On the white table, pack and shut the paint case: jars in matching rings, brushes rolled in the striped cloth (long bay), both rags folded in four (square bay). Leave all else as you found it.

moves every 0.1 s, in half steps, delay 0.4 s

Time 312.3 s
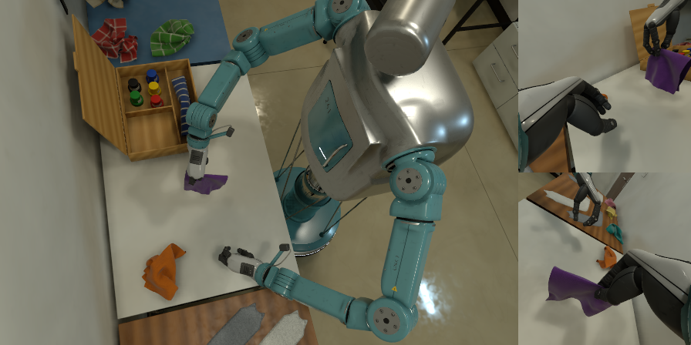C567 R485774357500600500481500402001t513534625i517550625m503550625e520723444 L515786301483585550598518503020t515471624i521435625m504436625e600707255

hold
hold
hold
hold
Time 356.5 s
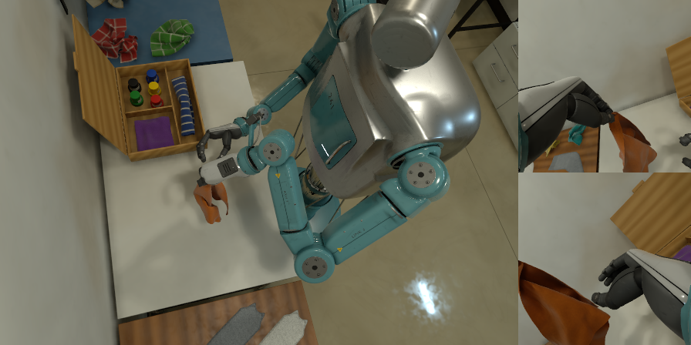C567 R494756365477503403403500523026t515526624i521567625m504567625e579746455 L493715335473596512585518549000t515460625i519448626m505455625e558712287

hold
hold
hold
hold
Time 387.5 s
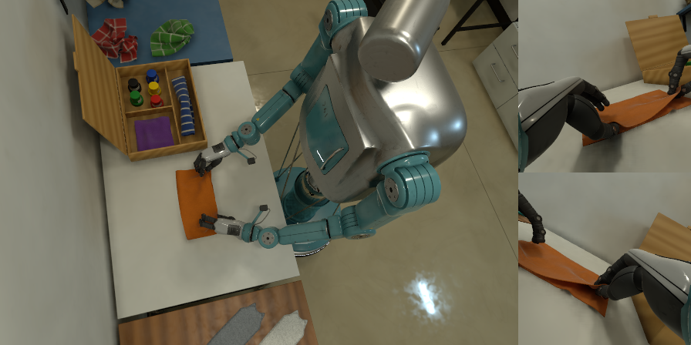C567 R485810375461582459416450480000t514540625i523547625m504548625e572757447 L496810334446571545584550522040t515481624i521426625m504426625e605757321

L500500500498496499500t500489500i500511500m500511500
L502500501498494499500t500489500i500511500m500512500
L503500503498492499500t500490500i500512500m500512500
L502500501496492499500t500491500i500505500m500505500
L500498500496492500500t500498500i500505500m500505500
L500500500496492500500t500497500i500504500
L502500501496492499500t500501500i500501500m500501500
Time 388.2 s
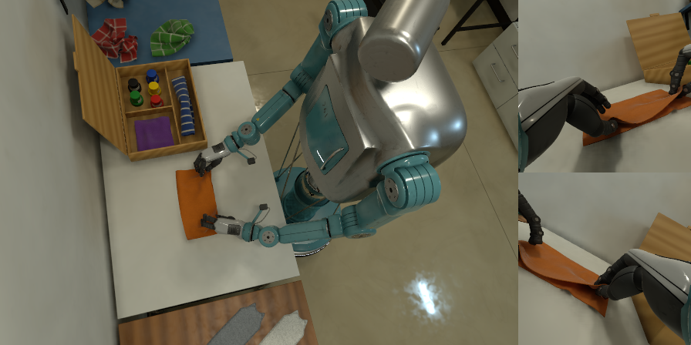C567 R485810375461582459416450480000t514540625i523547625m504548625e572757447 L496810334445572542583550524017t515470624i521437625m504438626e607757322

L502498501496492499500t501493498i499505498m500503498
L502498501498492499500t500497500i500501500m500501500
L501500503498492499500t500495499i500504499m500502499
L502500501496492499500t500492497i500506498m500503499e505500508
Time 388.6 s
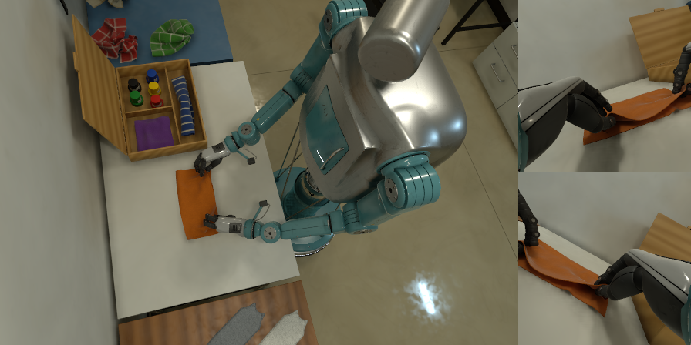C567 R485810375461582459416450480000t514540625i523547625m504548625e572757447 L496810333443573537582550527009t515466624i521442626m504442626e608757325

L502500501496494499500t501489496i499509497m500505498
L500500500498496499500t501493497i499506498m500503499
L499500502t501495499i500505499
L500500500500498500500i500504499
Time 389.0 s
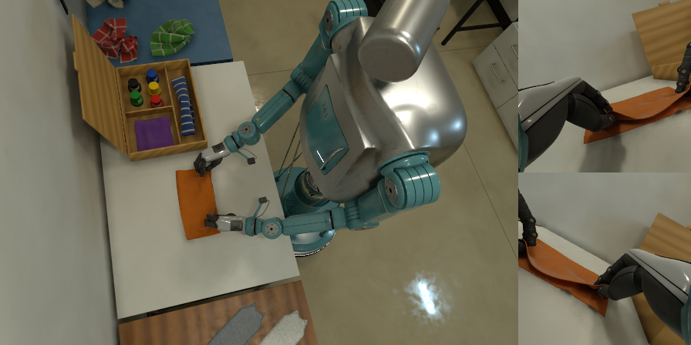C567 R485810375461582459416450480000t514540625i523547625m504548625e572757447 L497809334441574532581550531000t516461623i521446624m504445624e609757328

Lt501496499i500503499
L500500500t500498499m500500501
Lt500499500i500502500
Lt500500501i500501500m500499501
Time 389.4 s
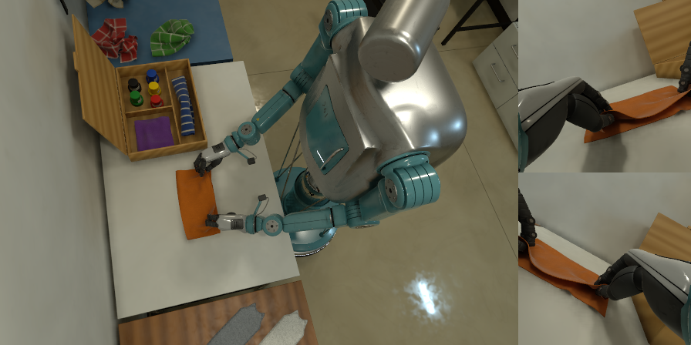C567 R485810375461582459416450480000t514540625i523547625m504548625e572757447 L497809334441575530580550533000t515461623i521446625m504447624e610757329

Lt500501500
hold
Lm500501500
Lm500501500
Lt500500501
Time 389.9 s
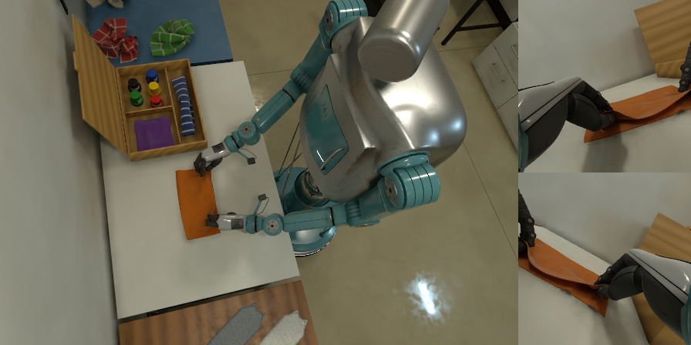C567 R485810375461582459416450480000t514540625i523547625m504548625e572757447 L497809334441575530580550533000t515462623i521447625m504446625e610757329

L499500497e501500492
L500500494e501500487
L502500490
L502500488
L501500487
L501500487
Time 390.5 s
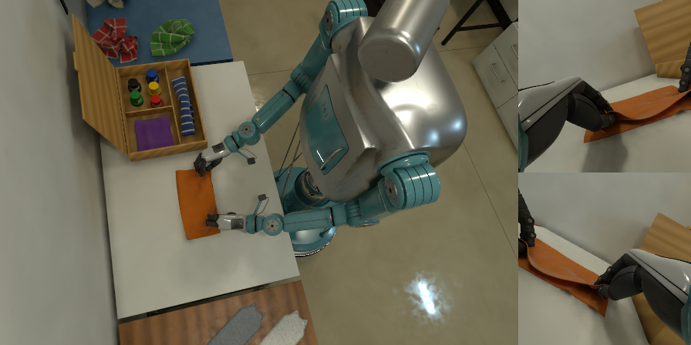C567 R485810375461582459416450480000t514540625i523547625m504548625e572756447 L497809333441575530580550533000t515462624i521447625m504447625e610757328

L501500487
L502500488
L502500490
L502502490
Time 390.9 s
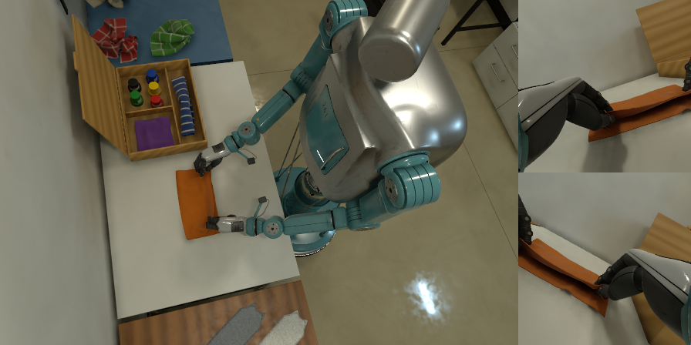C567 R485810375461582459416450480000t514540625i523547625m504548625e572756447 L497809330441575530580550533000t515462624i521447625m504447625e610757326

L501502487
L502502488
L502500488
L502500488
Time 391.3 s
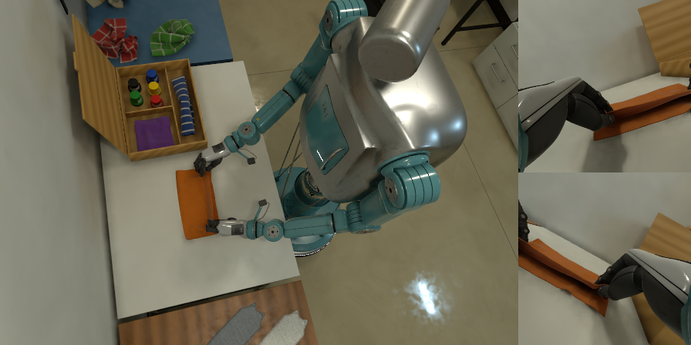C567 R485810375461582459416450480000t514540625i523547625m504548625e572756447 L497809328441575530580550533000t515462624i521447625m504447625e610757324

L502500488
L502500490
L503502493
L502502494
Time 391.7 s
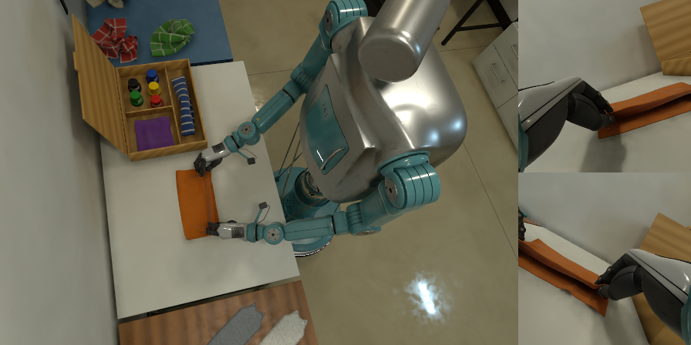C567 R485810375461582459416450480000t514540625i523547625m504548625e572756447 L498810326441575530580550533000t515462624i521447625m504447625e610757323

hold
hold
hold
L501500498
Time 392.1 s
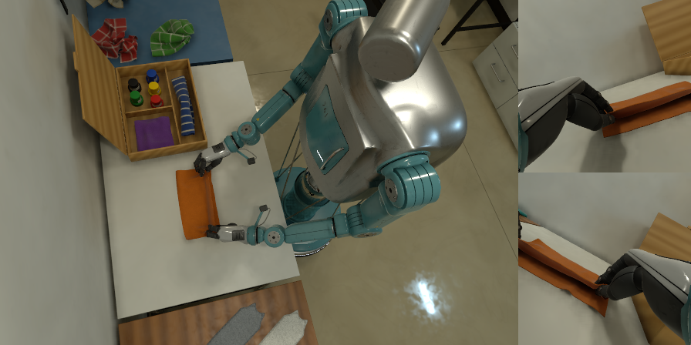C567 R485810375461582459416450480000t514540625i523547625m504548625e572756447 L498810324441575530580550533000t515462624i521447625m504447625e610757322

L503500493
L504500489
L504500489
L504500491
L504500489
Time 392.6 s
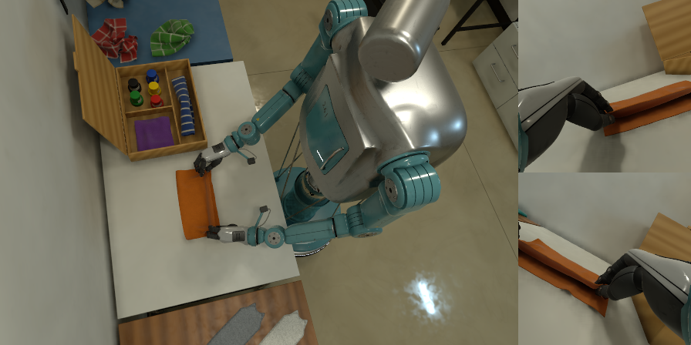C567 R485810375461582459416450480000t514540625i523547625m504548625e572756447 L498810323441575530580550533000t515462624i521447625m504447625e611757322

L506500490
L506500490498498499500
L504500489
L504500489500500500500
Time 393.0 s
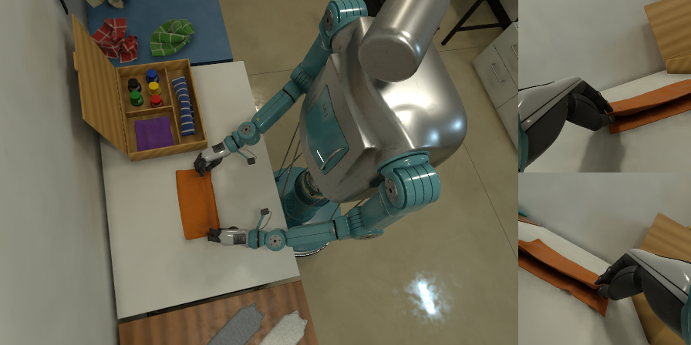C567 R485810375461582459416450480000t514540625i523547625m504548625e572756447 L499810321441575530580550533000t515462624i521447625m504447625e611757320

L506500490
L506500490
L506498490
L506498490t500501500i500496500m500496500
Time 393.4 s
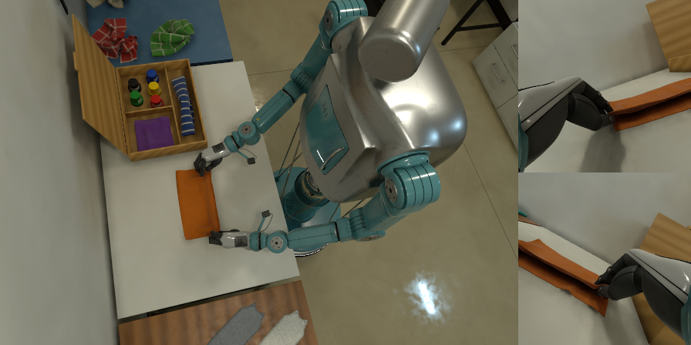C567 R485810375461582459416450480000t514540625i523547625m504548625e572756447 L500810319441575529580550533000t515462624i521447625m504447625e612757319

L505500491
L503500493i500497501
hold
hold
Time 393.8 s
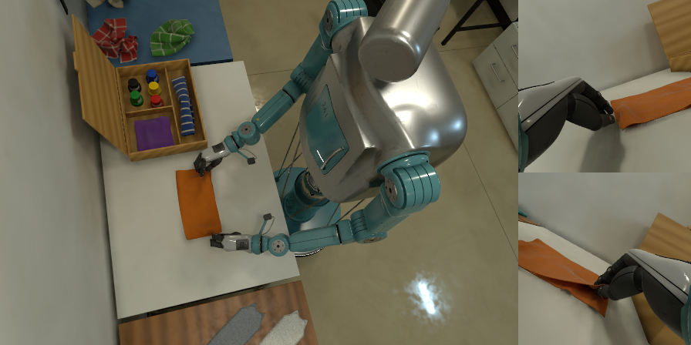C567 R485810375461582459416450480000t514540625i523547625m504548625e572756447 L502810316441575529580550533002t515463624i521446625m504446625e614757318

hold
Rt503521492i496489495m500494497
Rt503509496i498499499m500502499
Rt502495499i500512501m500512500
Rt502489500i502515501m501512500
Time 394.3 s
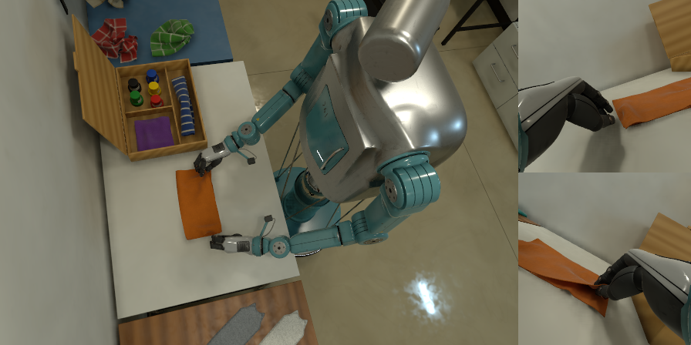C567 R485810375461582459416450480000t514540625i523547625m504548625e572756447 L502810316441575529580550533005t515463624i521443626m504443625e614757317

Rt502488500i501517501m501515500
Ri500510499m500508500
Rt500497500i500503499
Ri499499499
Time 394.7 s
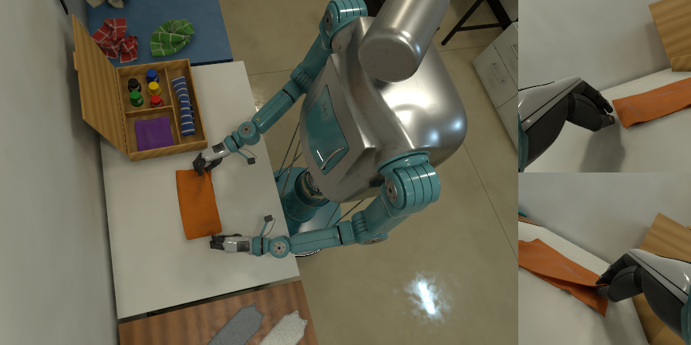C567 R485810375461582459416450480004t515537624i522556626m504557625e572756447 L502810316441575529580550533005t515463624i521444626m504443625e614757317

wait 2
R512498509 L508488490501504498500
R523494518 L516474480502506494500
R529488520503496499500 L522460476503510493500
R527482515503494497500 L524454477505512491500
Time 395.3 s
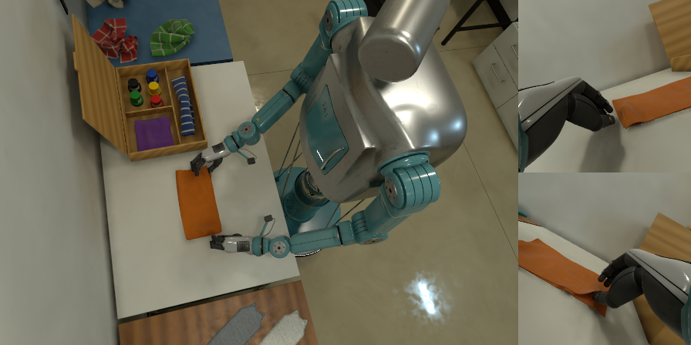C567 R485810375461582459416450480021t515529624i521565625m504565625e572756447 L502810316441575529580550533005t515463624i521444626m504443625e614757317

R520472510505490493500 L522448476507514488500e482414335
R515462501509484488500 L520442476506516483500e466396350
R510458491514480486500 L520442476503518480500e460390375
R505460482514478486500 L518444477503518480500e462394404
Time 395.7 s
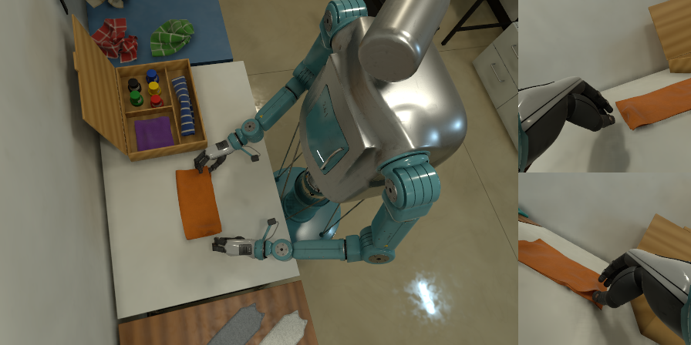C567 R490808378462583459416450478021t515529624i521565625m504565625e573755455 L506804312445577533583547529005t515463624i521444626m504443625e617748290

R500466478513474488500 L514454480504514484500e468414432
R495474479514470492500 L508466486504508491500e478440457
R493480480515468495500 L504474491502506494500
R492482477514466497500 L503476493501506496500
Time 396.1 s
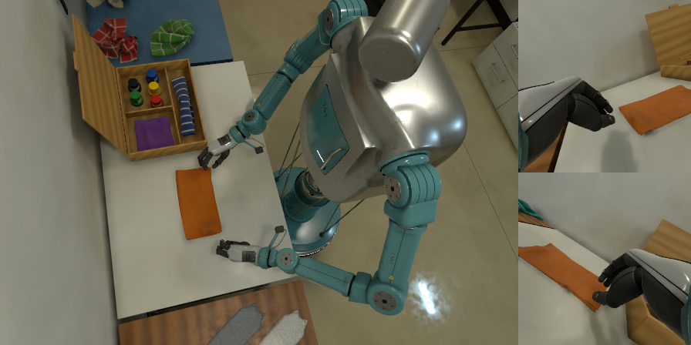C567 R493801377473588462416459465021t515529624i521565625m504565625e558749467 L510792307459581541591535521005t515463624i521444626m504443625e610727263

R490482475513466494500 L503476493500506496500
R489482472513468494500 L501478492500506496500
R487482472513468494500 L498478493502506494500
R487484472513468494500 L500478494502506494500
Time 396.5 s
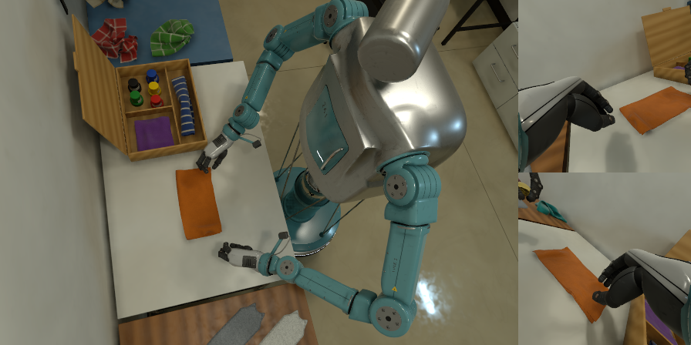C567 R493796373485593467424468444021t515529624i521565625m504565625e541740469 L512785305467583545594529516005t515463624i521444626m504443625e606717256

R487482472514466497500 L500478494500506496500
R490484470514466497500 L501480492500506496500
R490486470513468494500 L500482494501506496500
R492488471513468494500e437406431 L500482496501506496500
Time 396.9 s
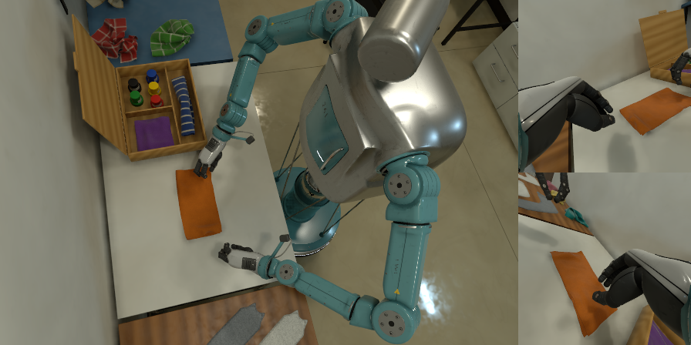C567 R491792367496597475441477423021t515529624i521565625m504565625e524728465 L513780303473584547596525512005t515463624i521444626m504443625e604710253

R491490473512468496500e447406422 L501484496500504496500
R487490478510472502500e463420428 L501484496501504496500
R487492478507476503500e481452443 L501486496
R489492474507474505500 L499486497501502498500
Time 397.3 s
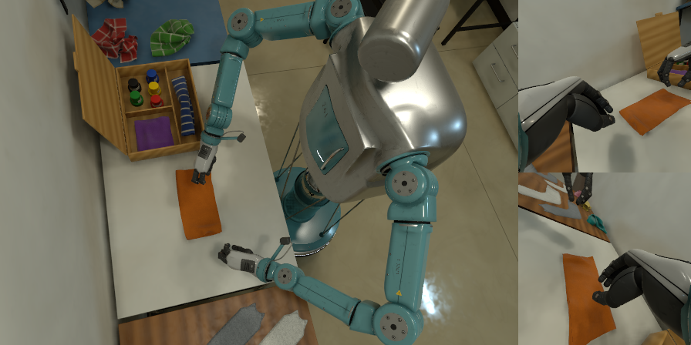C567 R489789361503599484461487409021t515529624i521565625m504565625e511712453 L513776302477584548597522508005t515463624i521444626m504443625e601703251

R492494471507468505500 L499486497499504497500
R492498471507464503500 L498488499499504497500
R491500473507464503500 L500490500
R491500473507464505500 L500490500501504498500
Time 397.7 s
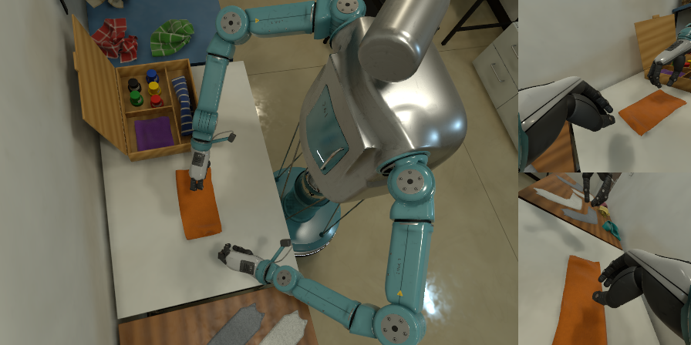C567 R486788357504599491477492403021t515529624i521565625m504565625e506702441 L513773301479585549598520507005t515463624i521444626m504443625e600698250

R491500473504466506500 L501488498
R493500478504472506500 L500490500501502498500
R496500483505478504500 L500494500501502498500
R497500490
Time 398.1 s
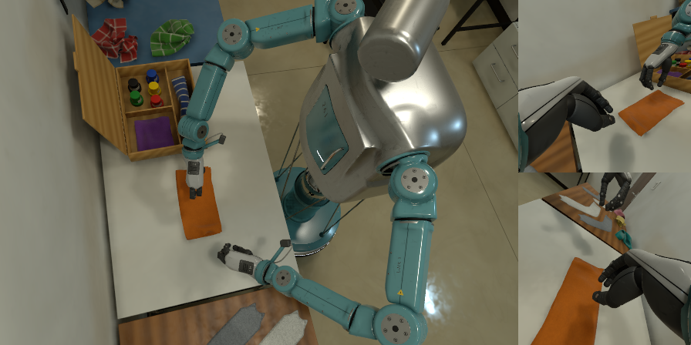C567 R484787351502600497505497400021t515529624i521565625m504565625e509710433 L513770301482585549598519504005t515463624i521444626m504443625e598694250

R499500497500496500500
hold
hold
hold
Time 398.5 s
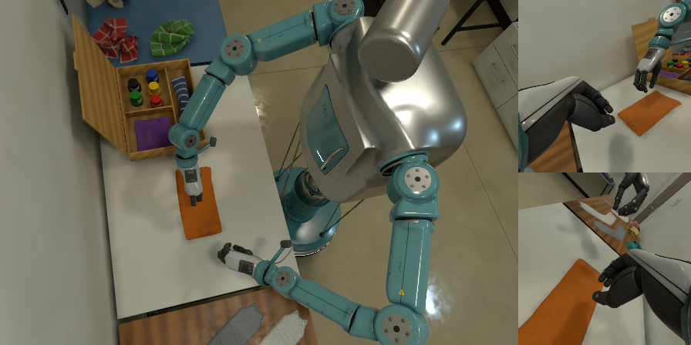C567 R483787347500600500521500402021t515529624i521565625m504565625e511711424 L513769301484585550598518503005t515463624i521444626m504443625e597692249

R499506508502498501500t500494500i500505500m500505500 L500500500
R498510516502496501500t500489500i500511500m500511500
R499508515t500485500i500515500m500515500
hold
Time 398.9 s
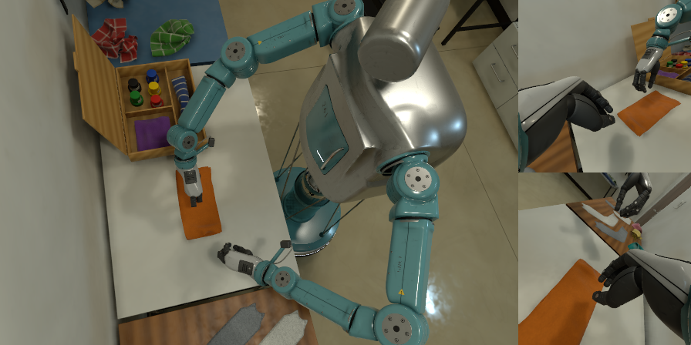C567 R483787347500600500521500402021t515529624i521565625m504565625e511711424 L513769301484585550598517503005t515463624i521444626m504443625e597692249

hold
hold
hold
R500506500 L500504500
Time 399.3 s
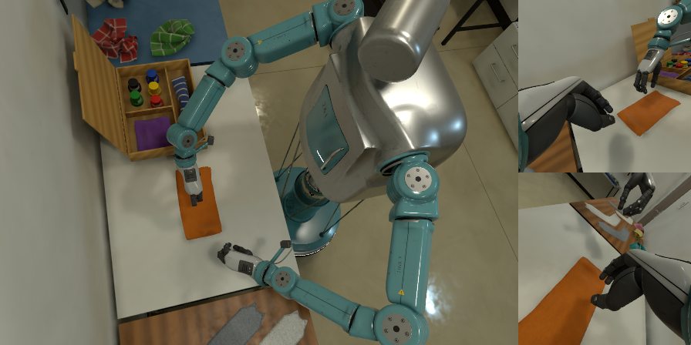C567 R483789350500600500523500403047t515516624i521578625m504579625e511712426 L513769301484585550598517503005t515463624i521444626m504443625e597692249

R501518498e509542504 L500518500e490508498
R501536498e513578509 L500536500e485520499
R497552501e514592508 L500550500e486536497
R497556501500500500500e515588501 L497556501e488544498
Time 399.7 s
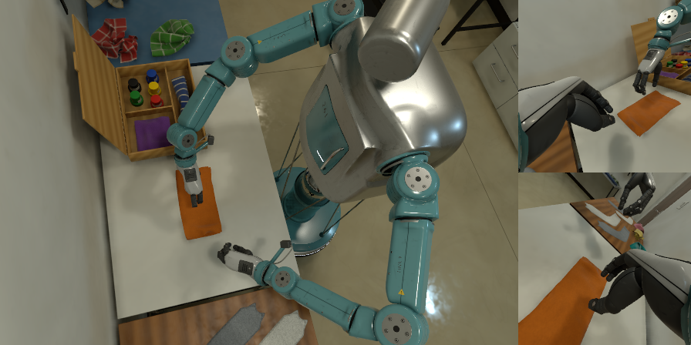C567 R483789350500600500523500403052t515514624i521580625m504581625e511712425 L513769301484585550598518503005t515463624i521444626m504443625e597692249

R500550500e513578501 L500550500e490542498
R500542500e507568503 L500542500e491536496
R500540500e505564504 L500540500e491532496
R500538500e507566505 L500538500e491530496
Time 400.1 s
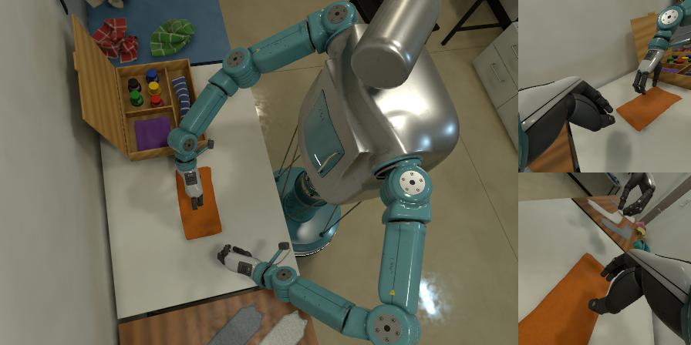C567 R483800349500600500523500403052t515514624i521580625m504581625e514730426 L513780301484585550598517503005t515463624i521444626m504443625e594699249

R498526499e503566508 L500526500e493522495
Re505542504
hold
hold
